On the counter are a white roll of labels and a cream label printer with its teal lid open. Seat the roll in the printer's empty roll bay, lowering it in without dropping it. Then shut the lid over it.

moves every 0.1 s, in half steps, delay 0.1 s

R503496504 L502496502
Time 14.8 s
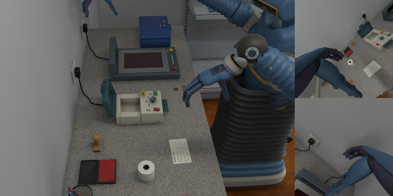C543 R445683587500600500400500494116t515473639i523611642m506611642r489611637e542676678 L550683441500600500600500506116t515527639i523389642m506389642r489389637e673692405

L494504499500496500500t500497501i500504500m500504500r500504500
R502496502 L479514493500488500500t500496502i500505500m500505500r500505500
L461530486500480500500i500505500m500505500r500505500
L444544479500472500500t500496501i500505500m500505500r500505500
L435554476500466498500t500495501i500501500m500501500
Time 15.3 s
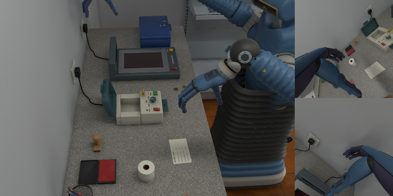C543 R445683587500600500400500495116t515473639i523611642m506611642r489611637e542676678 L542690438501600501598499519111t515522641i523396642m506396642r490395637e671688406

L431560475500462500500t500490503i500504501m500502500
L431562475500462500500t500498501i500501500m500501500
L433564477500462500500t500502500i500501500m500502500
L436564478500460500500
L438566478500460502500
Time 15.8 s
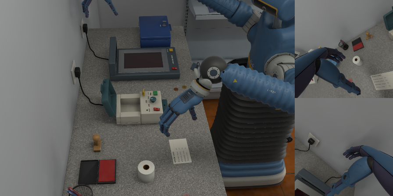C543 R444683587500600500400500494116t515473639i523611642m506611642r489611637e542676678 L524708431502600502586497551106t515519642i523398642m506398642r490397637e662675412

L438566480500462502500
L442566483500462500500
L447564486500462500500
L454560489500464500500
L460556490500464500500
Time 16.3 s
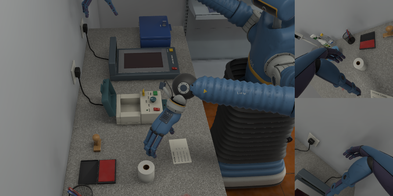C543 R444683587500600500400500495116t515473639i523611642m506611642r489611637e542676678 L509726426502600504563496577106t515519642i523398642m506398642r490397637e646665418

L464554492500462500500
L469552495500462500500
L473550496500462500500
L479542497500468500500
L486528500500476500500
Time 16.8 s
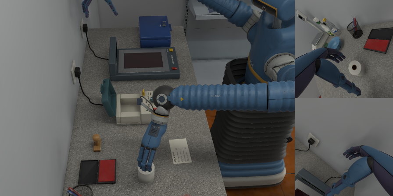C543 R444683587500600500400500495116t515473639i523611642m506611642r489611637e542676678 L500740423502600505535494594106t515519642i523398642m506398642r490397637e630661425

L494514501500486500500
L498504502
hold
hold
hold
hold
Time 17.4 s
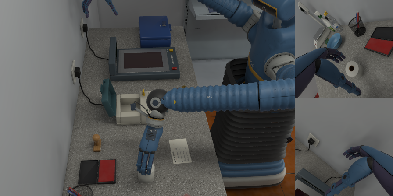C543 R444683588500600500400500495116t515473639i523611642m506611642r489611637e542676678 L499743424502600505529494596106t515519642i523398642m506398642r490397637e627660427

hold
L504494501
L505490503
hold
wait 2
L502512502
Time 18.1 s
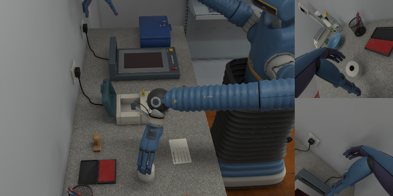C543 R445683587500600500400500494116t515473639i523611642m506611642r489611637e542676678 L499742424502600505529494596106t515519642i523398642m506398642r490397637e627660427

L504526499
L504536499
L502536500498500500500
L502530502
L502522502
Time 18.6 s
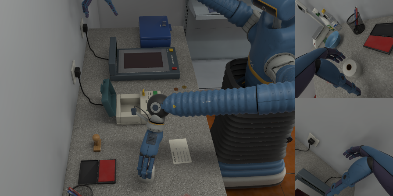C543 R444683587500600500400500494116t515473639i523611642m506611642r489611637e542676678 L499751423502600505529495596106t515519642i523398642m506398642r490397637e625663426

hold
L502500502
hold
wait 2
Lt500498501i500508501m500508500
hold
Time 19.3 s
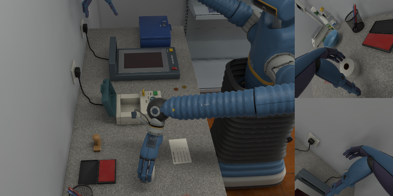C543 R444683587500600500400500495116t515473639i523611642m506611642r489611637e542676678 L499753423502600505529495596104t515519642i523400643m506400642r490397637e625663425

Lm500508500
Lt500497501i500503500m500505500
Lt501487503i500502499m500503500
Lt502484504m500503500
Lt502484503i500502499m500503500
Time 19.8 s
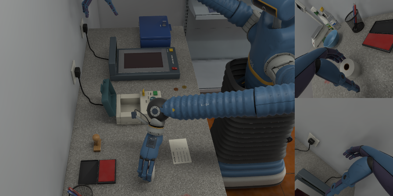C543 R444683587500600500400500495116t515473639i523611642m506611642r489611637e542676678 L499753423502600505529495596083t516506645i523407643m506409642r490397637e625663425

Lt502485502
Lt502485502
Lt502486501
Lt502485500m501499499
Lt502482499m501498499
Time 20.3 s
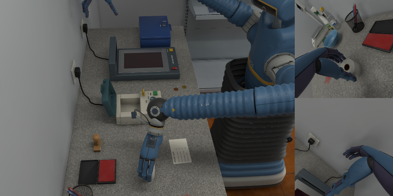C543 R445683587500600500400500495116t515473639i523611642m506611642r489611637e542676678 L499753423502600505529495596062t519486648i523408642m506410642r490397637e625663425

Lt502482500i500501500m501498499
Li500505500m500501500
Lm499506500
L501486506m499506500
L500470514m499506500
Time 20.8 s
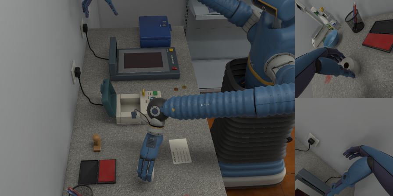C543 R444683587500600500400500495116t515473639i523611642m506611642r489611637e542676678 L499753423502600505529495596059t521478648i524404642m506405642r490397637e625663425

L500448524m500507500
L500428535
L498420547
L494424560
L490436573
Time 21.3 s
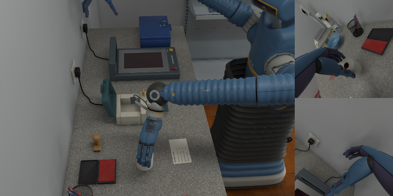C543 R445683588500600500400500495116t515473639i523611642m506611642r489611637e542676679 L498737433501600505529495596059t521478648i524404642m506406642r490397637e625656431

L486452587
L482468598e454496526
L480482603e446508519
L480492603e439520514
L481490605e436524515
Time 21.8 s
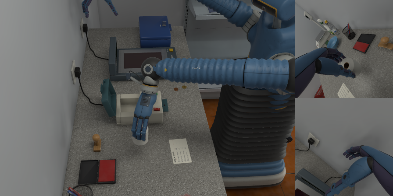C543 R444683587500600500400500494116t515473639i523611642m506611642r489611637e542676678 L493730458502600504529496596058t521478648i524404642m506406642r490397637e615653437

L480492603e434524519
L479492605e431520526
L479492605e430516532
L477492605e429520534
L476494603e427522538
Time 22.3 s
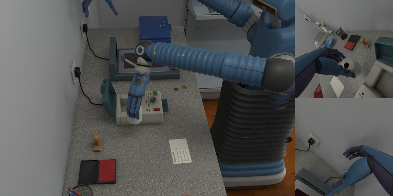C543 R445683588500600500400500495116t515473639i523611642m506611642r489611637e542676678 L486729485502600504529496596058t521478648i524404642m506406642r490397637e600657444

L476496601e431514546
L481500594e432522540
L485508583e439524534
L490516560e452518530
L494518535
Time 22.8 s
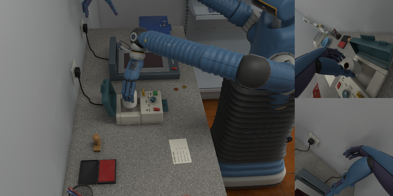C543 R444683587500600500400500494116t515473639i523611642m506611642r489611637e542676678 L481732507502600504529495596058t521478648i524404642m506406642r490397637e586661453

L499512516
L501508508
hold
hold
hold
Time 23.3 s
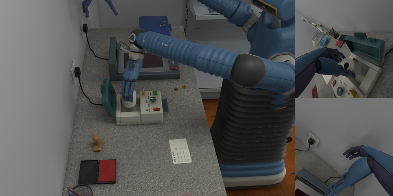C543 R444683588500600500400500495116t515473639i523611642m506611642r489611637e542676678 L480734509502600505529495596059t521479648i524404642m506406642r490397637e584661454

hold
hold
L505512505
L507528507500498500500
L507540507
L507540503
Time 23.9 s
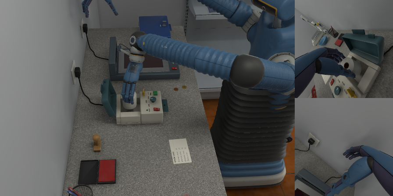C543 R444683587500600500400500494116t515473639i523611642m506611642r489611637e542676678 L481740510502600505528495596059t521479648i524404642m506406642r490397637e583663454

L504538501
L502532502e481526497
L503524504e481530495
L502514502e483532493
L502504502
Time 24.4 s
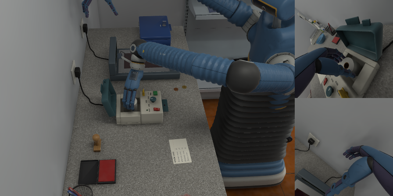C543 R444683587500600500400500495116t515473639i523611642m506611642r489611637e542676678 L481749510502600505528495596059t521479648i524404642m506406642r490397637e580668452

L503498504
hold
hold
hold
Lt498515498i500494499m500492500
Li500492499
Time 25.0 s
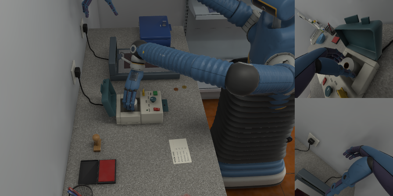C543 R444683587500600500400500495116t515473639i523611642m506611642r489611637e542676678 L481749510502600504528495596062t520481648i524404642m506405642r490397637e580669451

Li499492499m500492500
L502496502i499497501m500494500
Li500500501m500498500
hold
hold
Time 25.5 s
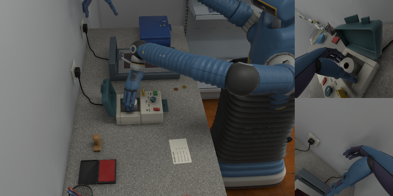C543 R445683587500600500400500495116t515473639i523611642m506611642r489611637e542676678 L481749510502600505528495596081t519492647i523397642m506396642r490397637e580669451

hold
Lt500501500
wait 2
L500480500500508500500t496514495i500505500m500503500r500504500
L498462498502516498500t496511495i500508500m500507500r500507500
L495444497504524497500t497504497i500510500m500510500r500509500
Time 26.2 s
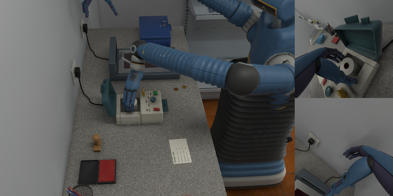C543 R444683587500600500400500494116t515473639i523611642m506611642r489611637e542676678 L481747509502600505532495595087t517501644i523400642m506398642r490399637e582668451

L493436497504530497500t499497500i500510500m500510500r500510500
L487430496502534498500i500510501m500510500r500510500
L482430499502534498500i500511500m500510500r500511500e505500495
L475434498503534495500t500503500i500511500m500511500r500510500
L469440497503536495500t500509498i500511500m500511500r500510500
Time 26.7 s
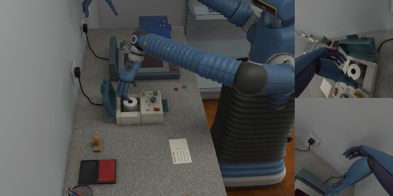C543 R445683587500600500400500495116t515473639i523611642m506611642r489611637e542676678 L477731508507600506556491582071t515503644i523418642m506415642r490416637e586666448

L463442498504536497500i500510500m500511500r500510500
L462448500504536497500i500510500m500510500r500511500
L460456501504536497500i500510500m500510500r500511500
L457466499504536497500i500505500m500510500r500506500
L453474500504536497500i500505500m500505500r500505500e467526511
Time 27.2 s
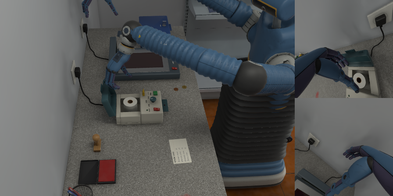C543 R445683587500600500400500494116t515473639i523611642m506611642r489611637e542676678 L467718507513599506580486559064t514512642i523434642m506433642r490434637e584667450

L451480500504534497500t500499501i500501500r500504500
L453490500503534495500t500493502i499503499
L455498499504536497500t501497499i500501500m500502500r500501500
L457502499504534497500t500495498i500502500
L461506498504532497500t500494499
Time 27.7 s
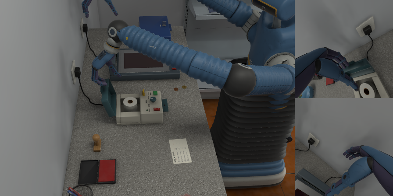C543 R444683587500600500400500495116t515473639i523611642m506611642r489611637e542676678 L455716506519598504594481530056t515509643i523438642m505437642r490438637e576673453

L467508497504532497500t500491501
L473512494502530498500t500490502
L485516494502520500500t500489502
L496522499t500489501
L506524501500502500500t500489501
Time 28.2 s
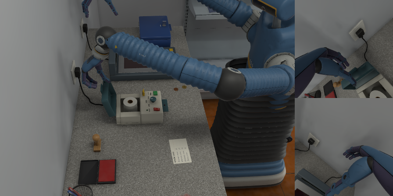C543 R444683587500600500400500495116t515473639i523611642m506611642r489611637e542676678 L447721504522598501597478506039t515492644i523439642m505438642r490438637e571678454

L509522503t500489500
L507514503t500493500
Lt500495500i500504499m500503499e490518502
Lt500499500i500500501m501501500
Lt500499500i500499500
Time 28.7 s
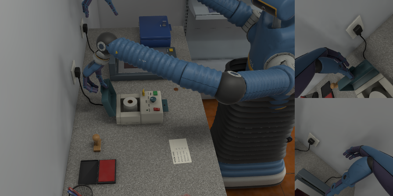C543 R444683587500600500400500495116t515473639i523611642m506611642r489611637e542676678 L448725505522598501597478506025t515481644i523441642m506440642r490438637e571681452

Lt500493501i500502500m500501500
L515490504499500506500t500498500i500499500m500499500
L533486505498500514500
L555482503500500522500m500499500
L574482504499500529500
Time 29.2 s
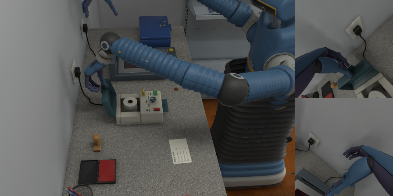C543 R444683587500600500400500494116t515473639i523611642m506611642r489611637e542676678 L452724505515599500599485506025t515478645i523439642m506439642r490438637e579679446

L582488505499500531500
L584498506499500533500e571516429
L580510507499500533500e568528432
L572516506500500535500e563532439
L566522507498500535500e556536446
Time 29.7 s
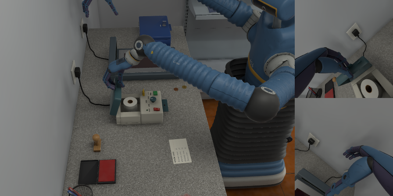C543 R445683587500600500400500495116t515473639i523611642m506611642r489611637e542676678 L470724506485599499599515506025t515479644i523439642m506439642r490438637e599682427

R503496504 L562522506498500535500e549542451
L556526505498502535500
L549528504500502535500
L545530505499500533500
L543532505499500531500
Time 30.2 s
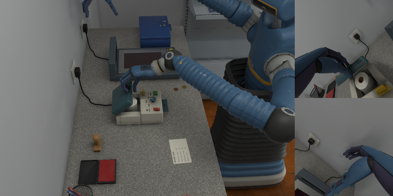C543 R445683587500600500400500494116t515473639i523611642m506611642r489611637e542676678 L483731506454589497589546505025t515479644i523439642m506439642r490438637e612693416

L539534506499500529500
L533532505498500525500
L529528503499500518500
L525526504500500514500
L523522504500500512500e507514493
